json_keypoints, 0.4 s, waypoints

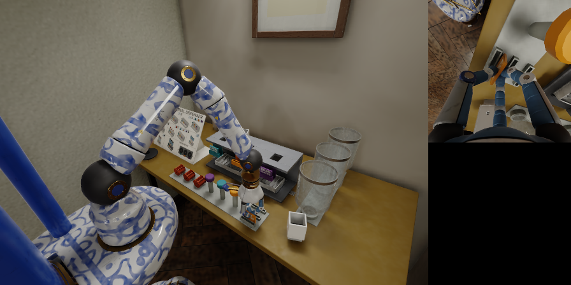R 415 -205 50, 0 0 -100, 99 -12 0, 4, tips 0 -12 148, 7 5 147, -7 5 147. Base. Camera -80 -476 716, 65 55 -52, 60 -79 -8
{"arm": {"points": [415.2, -205.6, 170.0, 403.4, -203.8, 50.0, 427.1, -206.8, 50.0], "thumb": [0.0, -12.4, 147.5], "index": [6.6, 5.3, 147.0], "middle": [-7.2, 5.5, 146.6]}, "base": [0.0, 0.0, 0.000]}

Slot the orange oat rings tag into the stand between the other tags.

{"arm": {"points": [415.4, -205.7, 181.0, 405.5, -204.2, 61.0, 425.4, -206.7, 61.0], "thumb": [0.0, 1.5, 140.0], "index": [-4.3, -3.7, 138.2], "middle": [5.0, -4.8, 138.3]}, "base": [-0.1, 0.0, 0.000]}
